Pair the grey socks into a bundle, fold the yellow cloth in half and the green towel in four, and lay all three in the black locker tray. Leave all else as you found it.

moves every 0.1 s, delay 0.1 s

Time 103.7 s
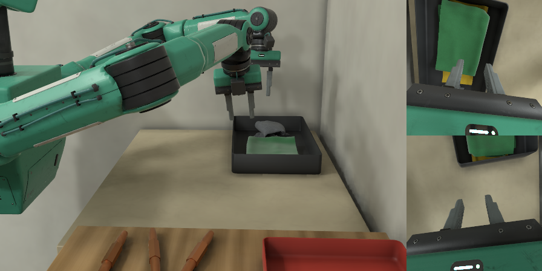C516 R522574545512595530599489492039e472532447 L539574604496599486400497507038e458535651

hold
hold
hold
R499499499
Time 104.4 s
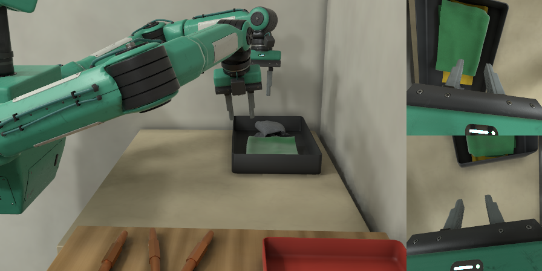C516 R522574545512595530599489492039e472532447 L539574603496599486400497507038e458535651

done
